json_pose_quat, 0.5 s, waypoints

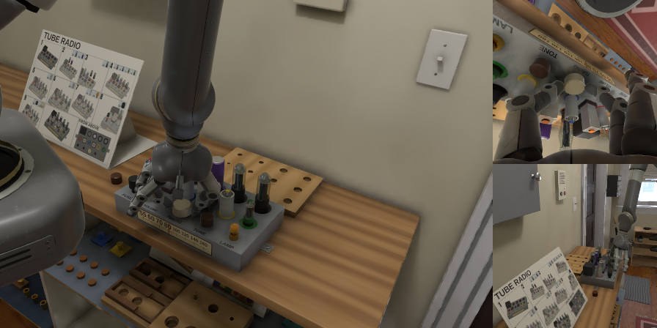R 417 135 81, 12 23 -97, -78 63 5, 38, tips 0 -32 175, 30 97 176, 0 29 178, -30 95 176. Base. Camera 53 -463 610, 57 63 -52, 77 -63 7
{"arm": {"position": [0.417, 0.135, 0.081], "rotation": [0.105, -0.424, 0.896, 0.079], "gripper": 0.038, "thumb": [0.000, -0.032, 0.175], "index": [0.030, 0.097, 0.176], "middle": [0.000, 0.029, 0.178], "ring": [-0.030, 0.095, 0.176]}, "base": [0.000, 0.000, 0.000]}

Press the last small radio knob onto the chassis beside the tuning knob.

{"arm": {"position": [0.415, 0.137, 0.104], "rotation": [0.104, -0.434, 0.891, 0.080], "gripper": 0.042, "thumb": [0.000, -0.033, 0.175], "index": [0.030, 0.113, 0.166], "middle": [0.000, 0.032, 0.178], "ring": [-0.030, 0.111, 0.167]}}
